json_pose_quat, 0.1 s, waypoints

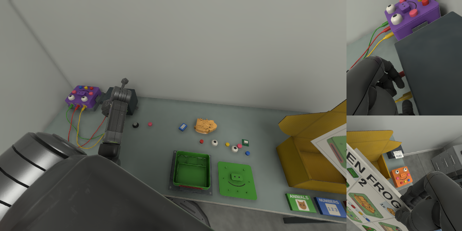R 319 -406 571, -20 12 -97, 84 -49 -23, 0, tips 16 41 124, 21 53 125, 5 51 124, -12 48 122, -27 51 108. L 332 569 50, 18 8 -98, 40 -92 0, 12, tips 18 -27 107, 18 -64 108, 7 -43 73, -10 -41 63, -22 -39 58. Base. Head 30 52. Camera 56 37 664, 53 31 -79, 50 -87 0
{"right": {"position": [0.319, -0.406, 0.571], "rotation": [0.099, -0.862, -0.494, 0.056], "gripper": 0.000, "thumb": [0.016, 0.041, 0.124], "index": [0.021, 0.053, 0.125], "middle": [0.005, 0.051, 0.124], "ring": [-0.012, 0.048, 0.122], "little": [-0.027, 0.051, 0.108]}, "left": {"position": [0.332, 0.569, 0.050], "rotation": [0.022, -0.974, -0.202, -0.097], "gripper": 0.012, "thumb": [0.018, -0.027, 0.107], "index": [0.018, -0.064, 0.108], "middle": [0.007, -0.043, 0.073], "ring": [-0.010, -0.041, 0.063], "little": [-0.022, -0.039, 0.058]}, "base": [0.000, 0.000, 0.000], "head": [0.524, 0.907]}

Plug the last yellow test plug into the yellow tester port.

{"right": {"position": [0.318, -0.406, 0.571], "rotation": [0.101, -0.860, -0.497, 0.059], "thumb": [0.016, 0.072, 0.107], "index": [0.019, 0.030, 0.113], "middle": [0.005, 0.043, 0.120], "ring": [-0.012, 0.045, 0.120], "little": [-0.028, 0.051, 0.108]}, "left": {"position": [0.337, 0.560, 0.080], "rotation": [0.040, -0.983, -0.153, -0.091], "gripper": 0.009, "thumb": [0.018, -0.029, 0.106], "index": [0.017, -0.065, 0.108], "middle": [0.007, -0.044, 0.074], "ring": [-0.010, -0.041, 0.065]}, "head": [0.525, 0.907]}
